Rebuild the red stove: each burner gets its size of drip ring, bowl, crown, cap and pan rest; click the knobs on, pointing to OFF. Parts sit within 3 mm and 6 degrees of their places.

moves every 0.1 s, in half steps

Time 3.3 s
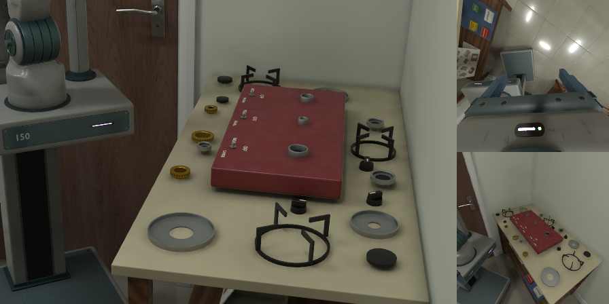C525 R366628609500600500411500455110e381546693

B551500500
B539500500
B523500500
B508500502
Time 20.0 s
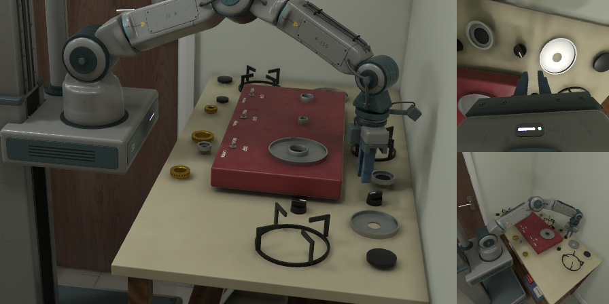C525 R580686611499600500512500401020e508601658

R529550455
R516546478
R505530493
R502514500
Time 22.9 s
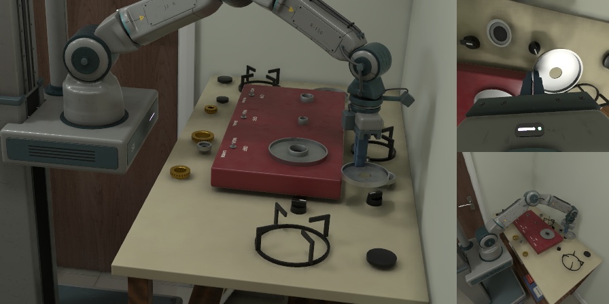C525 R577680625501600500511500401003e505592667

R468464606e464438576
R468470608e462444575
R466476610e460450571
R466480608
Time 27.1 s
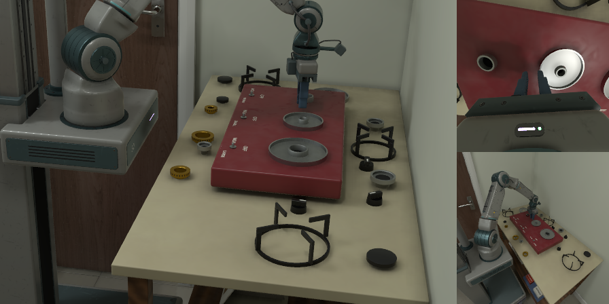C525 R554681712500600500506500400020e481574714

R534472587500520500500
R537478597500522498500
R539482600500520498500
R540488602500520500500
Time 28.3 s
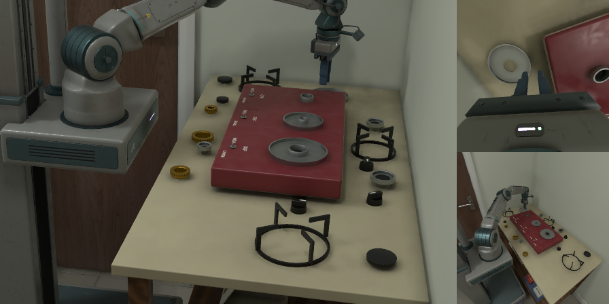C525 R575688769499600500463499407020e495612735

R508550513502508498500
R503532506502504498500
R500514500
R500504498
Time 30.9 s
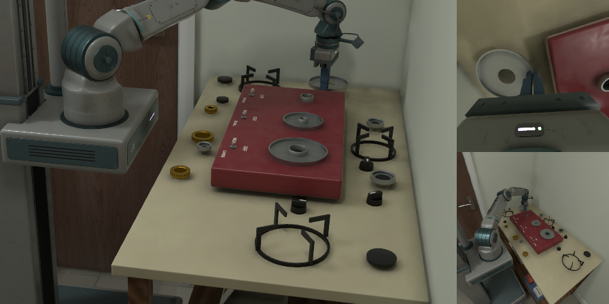C525 R574690767500600500468500405003e494611735

R477414434500476500500e466408484
R471428417500476500500
R467448405498476502500
R465462399498476502500
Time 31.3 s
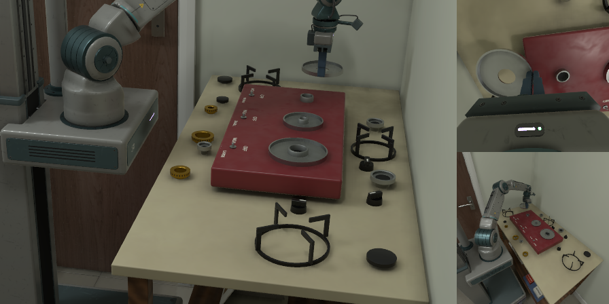C525 R569675751500600500485500401003e487592730

R464478393500476500500
R464490391500476500500
R464502397500476500500
R468514409500478500500e488464465
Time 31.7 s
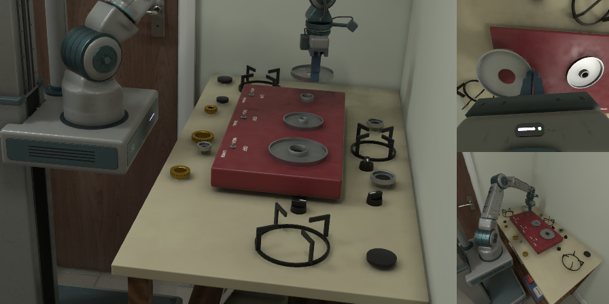C525 R562673729500600500502500400003e482578720

R476524432500484500500
R486530461498490500500
R494526485
R500514496500498502500
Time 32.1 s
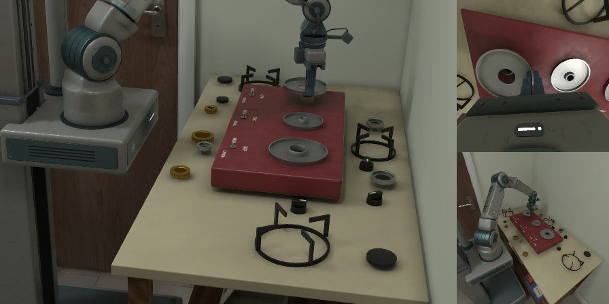C525 R559678719500600500511499401003e482576717

R500504498
hold
hold
hold
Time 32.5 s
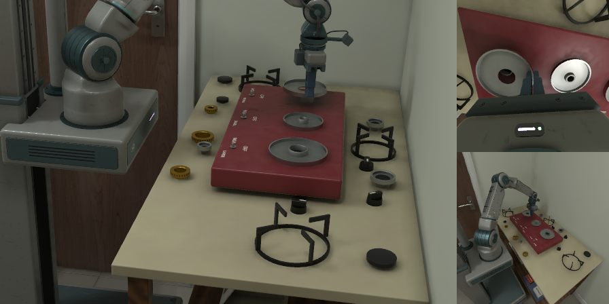C525 R559679719500600500511500401003e483577717

R504508504
R509516507
R511522509
R509522507
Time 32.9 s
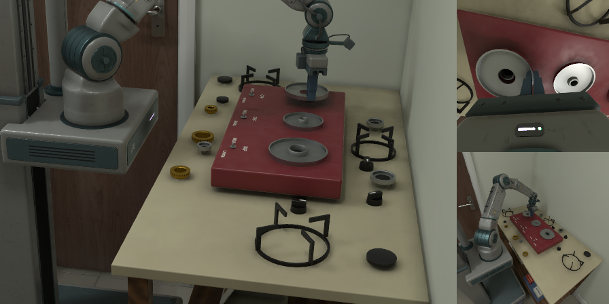C525 R560682721500600500511500401003e484579718

R504522504
R502520502
R500518500
R500516500
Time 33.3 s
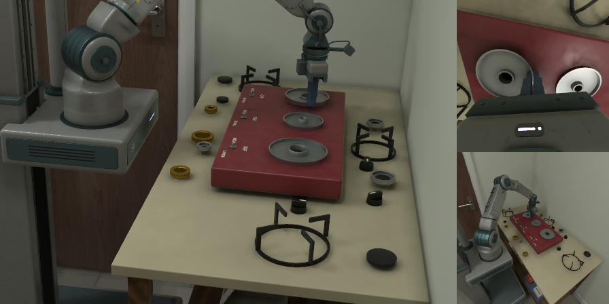C525 R561686721500600500511500401003e486581718

R500510500
hold
hold
R498502500500500500514
hold
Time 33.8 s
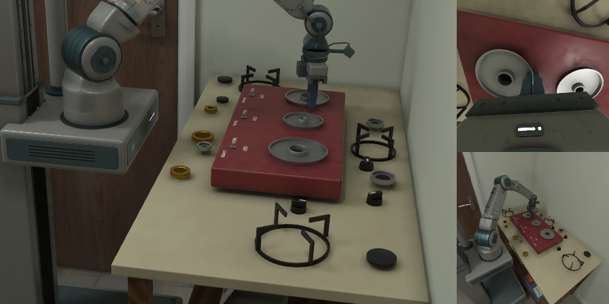C525 R561687721500600500511500401005e487581718

hold
hold
R502494498
R502480496
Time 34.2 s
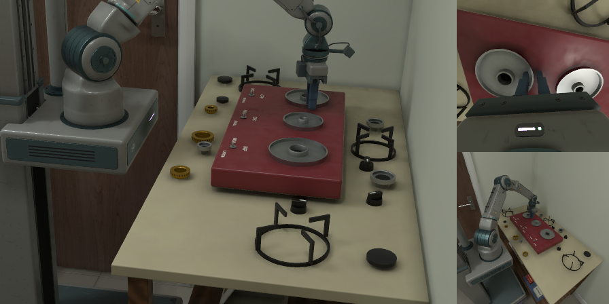C525 R561687721500600500511500401017e487581718

R510470479500500500540
R521470451500500500540
R532476424500500500540
R540480407500500500520
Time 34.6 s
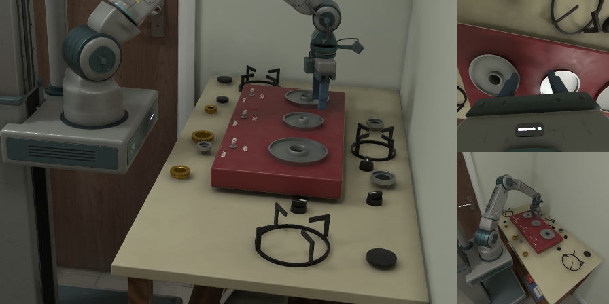C525 R566681710500600500511500401073e488580714

R543484401e534512458
R545490398
R545496396
R545498396
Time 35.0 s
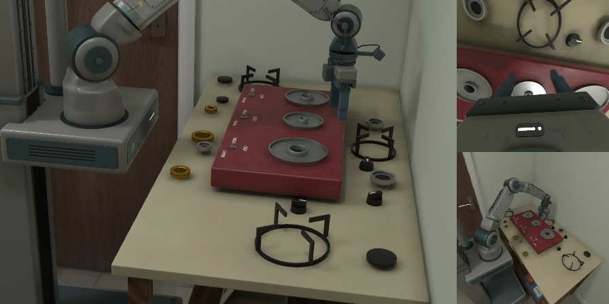C525 R575679689500600500511500401073e496583704

R543500397
R545502398
R543504397
R545508396
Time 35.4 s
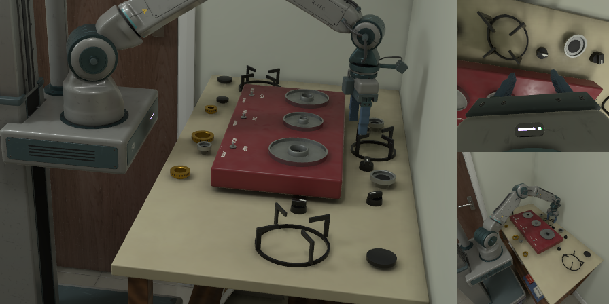C525 R585680668500600500511500401073e504590691

R545512398
R545520400
R540528407
R533538420
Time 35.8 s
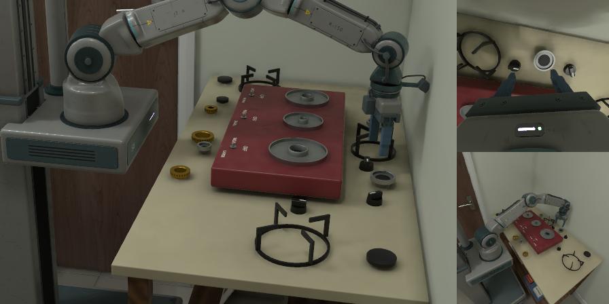C525 R594684648500600500511500401073e512603676

R524542445
R513542472
R505530491
R500514498
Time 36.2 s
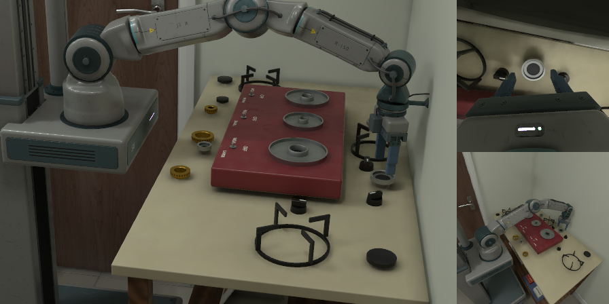C525 R596692643500600500512500401073e515613670

hold
R500500500
hold
hold
hold
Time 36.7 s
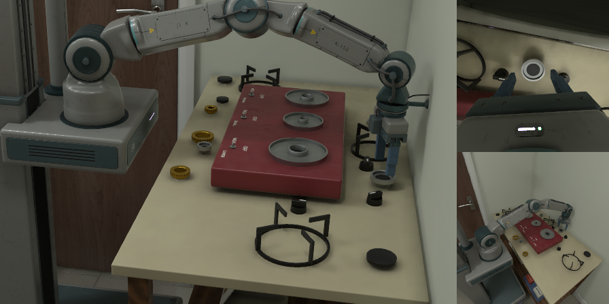C525 R596692643500600500511500401073e515613670

R500514500
R500530500e505518508
R500540500
R500536500
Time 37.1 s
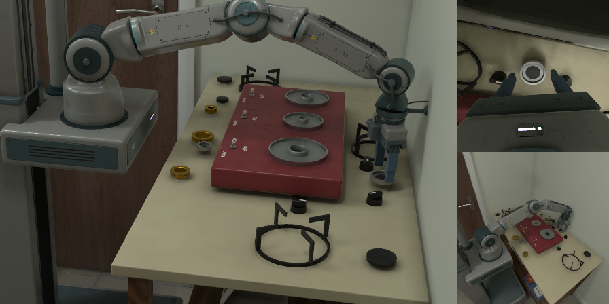C525 R596697643500600500512500401073e516616671

R500524500
R500510498
R500502500
R500500500500500500460
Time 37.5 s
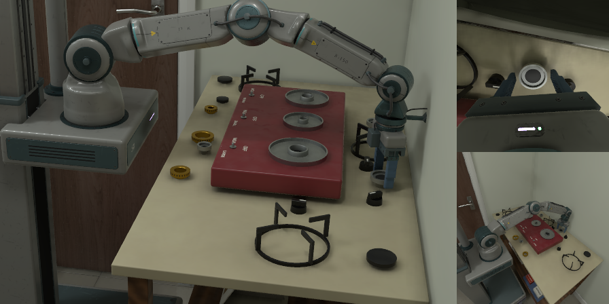C525 R596700643500600500511500401073e516617670

R500500500500500500460
R500500500500500500460
R500500500500500500490
R500498500500500500490
R500486500500500500490
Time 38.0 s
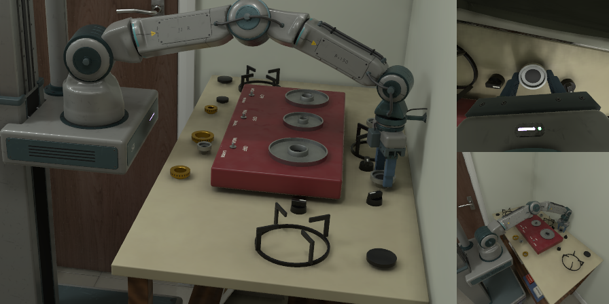C525 R596700643500600500511500401057e516617670

R498470500
R488450501
R474436503
R451430508
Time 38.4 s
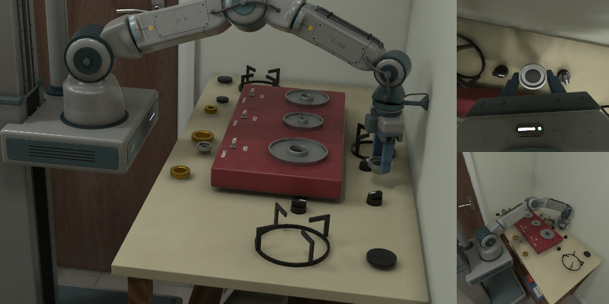C525 R593690643501600500511500401057e514609672

R431430510
R415436511
R411442514
R407450514e437410535
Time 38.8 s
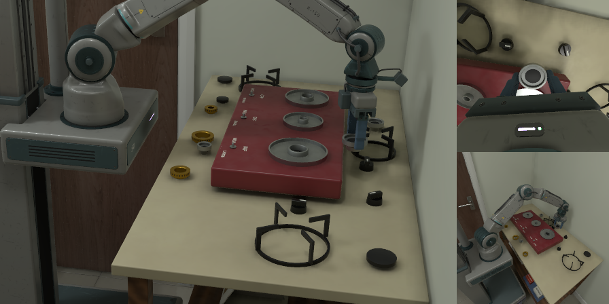C525 R576677645501600500511500401057e503588679

R405454513
R401460513
R403464513
R409474514
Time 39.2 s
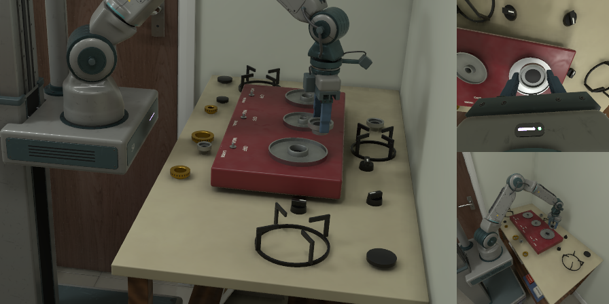C525 R556669648501600500511500401057e489571683

R423486513
R449506508
R476518503
R494518501
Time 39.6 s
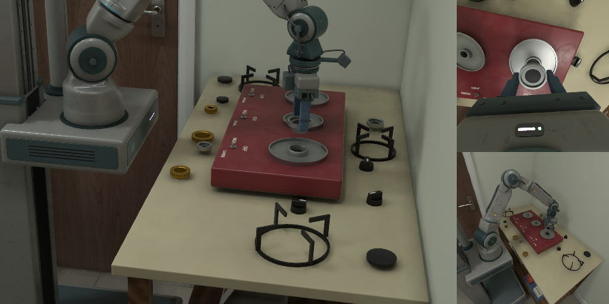C525 R547671649500600500511500401057e481565684

hold
hold
hold
hold
R500512498
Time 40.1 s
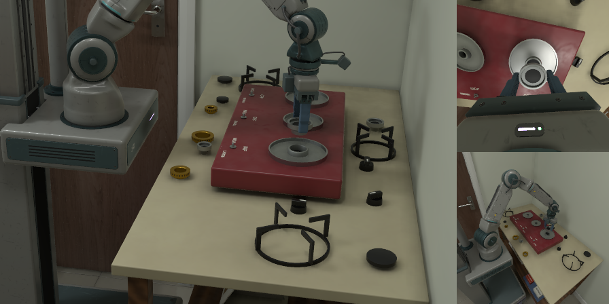C525 R547671649500600500511500401057e482565684

R500526498
R500540500
R500544500
R500538500
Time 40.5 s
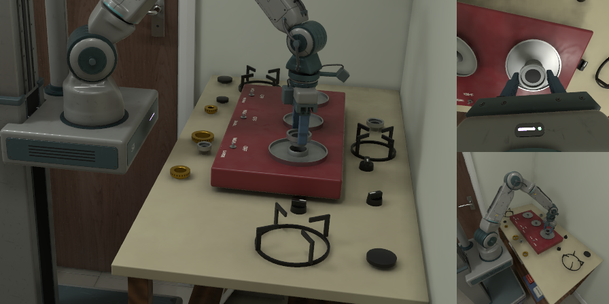C525 R547679649500600500511500401057e485568684

R500530498
R498524500e513512507
R498518500e511510507
R500510500e507506505
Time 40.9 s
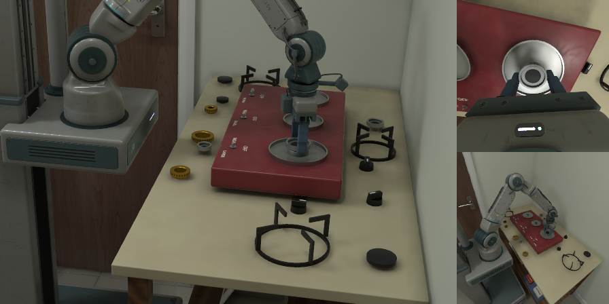C525 R547684649500600500511500401057e488570684

R500504500e504502500
hold
hold
R500502500500500500512
hold
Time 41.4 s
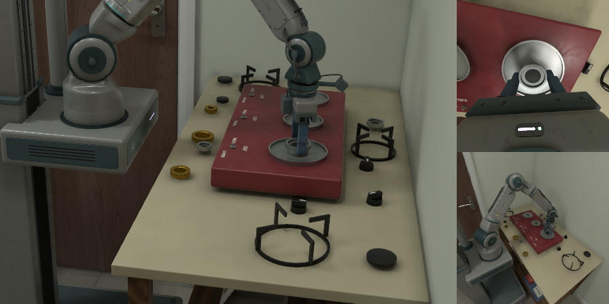C525 R547684649501600500511500401059e488570684

hold
hold
R498496500
R498484500
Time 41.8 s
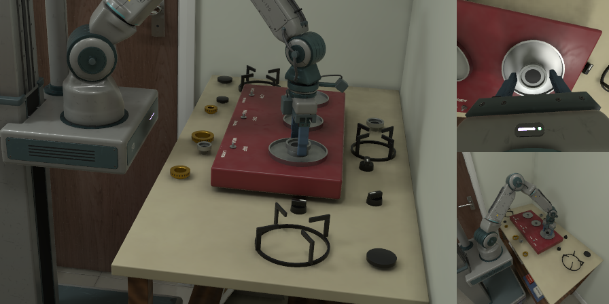C525 R547684649500600500511500401069e488570684

R494468503500500502482
R475456513
R449454528498500504500
R421462549499500506500
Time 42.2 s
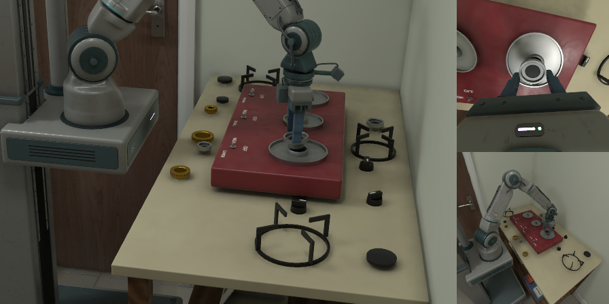C525 R542677651499600500511500401056e481565686

R405476553499500506492
R397492554501500508500
R395504554501500508500
R397512556501500508504
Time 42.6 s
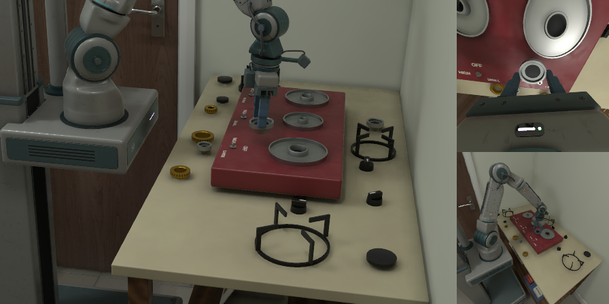C525 R521674662495600499511500401055e466556689

R399520555501498506500
R401528553499498506500
R403536551499500506500e465490514
R418546545501500506500
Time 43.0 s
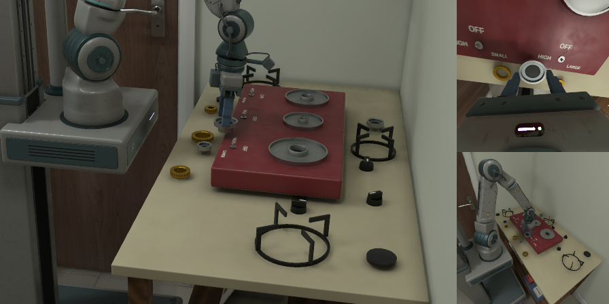C525 R501680673490600498512499401055e456552690

R435554535501500506500
R462552518
R483542508
R496524502500500502500
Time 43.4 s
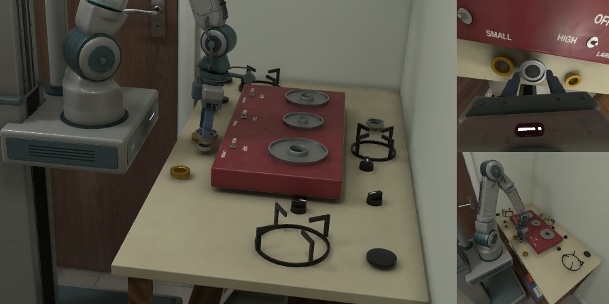C525 R492690677488599498511500401055e461554694

hold
hold
hold
hold
R500502500500500500514
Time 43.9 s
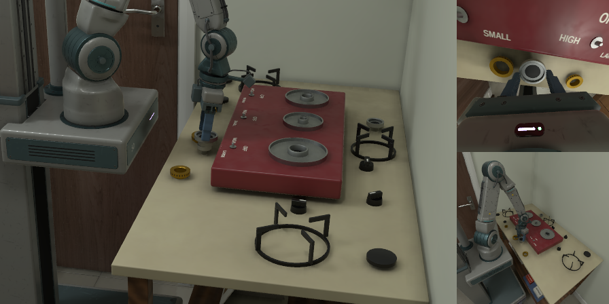C525 R491691677487599498512500401055e462555694

hold
hold
hold
hold
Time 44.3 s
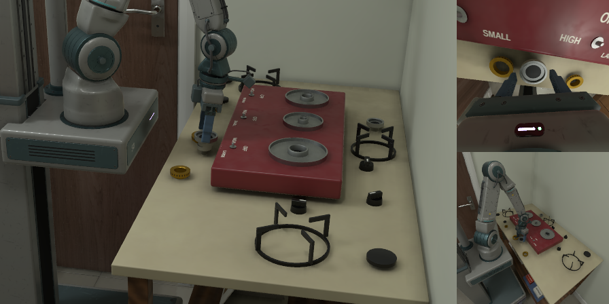C525 R491691677487599498512500401069e462555694

R502500500
hold
hold
hold
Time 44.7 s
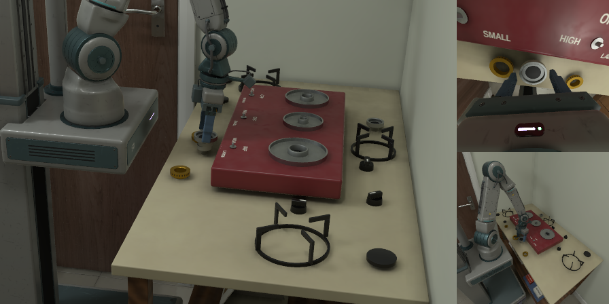C525 R492691677487599498512500401069e462555694

hold
hold
hold
R504508498
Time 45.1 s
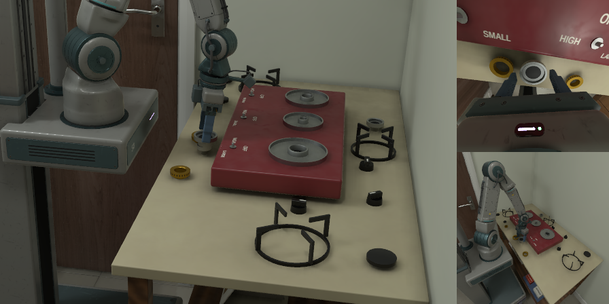C525 R492691677487599498512500401069e462555694

R506514497
R506512499
R502504500
hold
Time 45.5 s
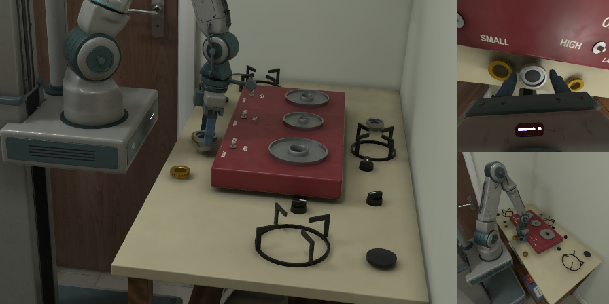C525 R493693677487599498512500401069e465556694

hold
R500500500500500500460
R500500500500500500460
R500500500500500500460
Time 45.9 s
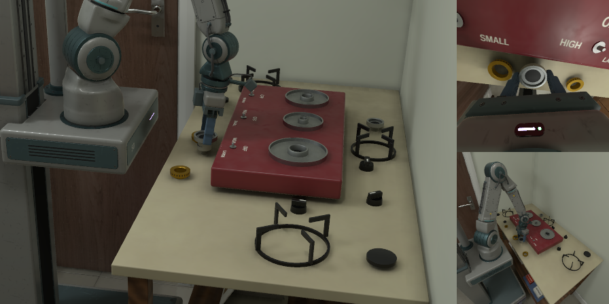C525 R493693677487599498512500401056e465556694

R500500500500500500490
R500498500500500500490
R500484500500500500490
R504468500
R517448490
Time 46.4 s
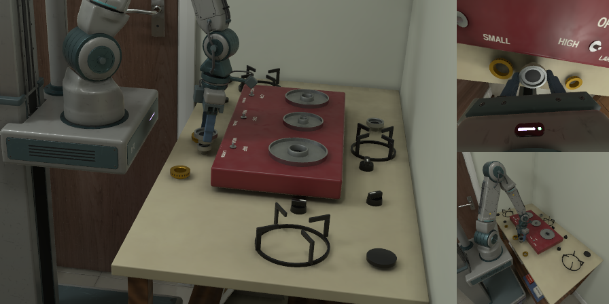C525 R493690677487599498512500401056e462555694

R538436480
R563434467
R582440457
R593450449
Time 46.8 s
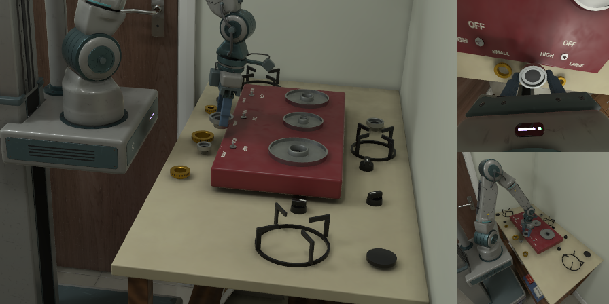C525 R504677671487599498512500401056e458553691

R597458447
R597466447e557528502
R599470447e564532501
R601476447e570538496
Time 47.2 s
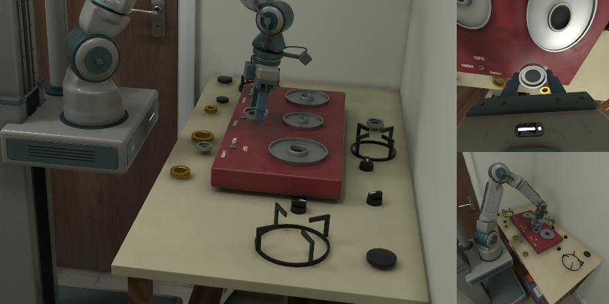C525 R522670662487599498512500401056e469558691

R601480447
R593490449
R582500457
R555516470
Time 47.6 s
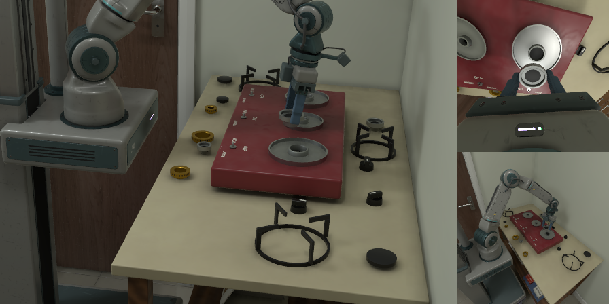C525 R544667651487599498512500401056e483567687

R527526485
R508520495
hold
hold
